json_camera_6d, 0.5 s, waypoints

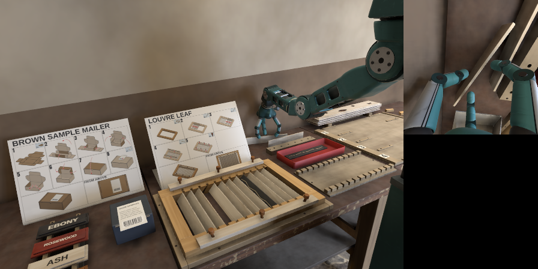R 340 -7 1304, 8 93 37, 9 36 -93, 62, tips 0 -14 153, 45 26 153, -45 26 152. Base. Camera 1369, -8 -92 -38
{"arm": {"position": [0.340, -0.007, 1.304], "rotation": [0.993, -0.106, 0.054, 0.088, 0.359, -0.929], "gripper": 0.062, "thumb": [0.000, -0.014, 0.153], "index": [0.045, 0.026, 0.153], "middle": [-0.045, 0.026, 0.152]}, "base": [0.000, 0.000, 0.000]}

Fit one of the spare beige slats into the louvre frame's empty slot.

{"arm": {"position": [0.342, 0.018, 1.315], "rotation": [0.993, -0.104, 0.054, 0.088, 0.362, -0.928], "gripper": 0.062, "thumb": [0.000, -0.014, 0.153], "index": [0.045, 0.026, 0.153], "middle": [-0.045, 0.026, 0.153]}, "base": [0.000, 0.000, 0.000]}
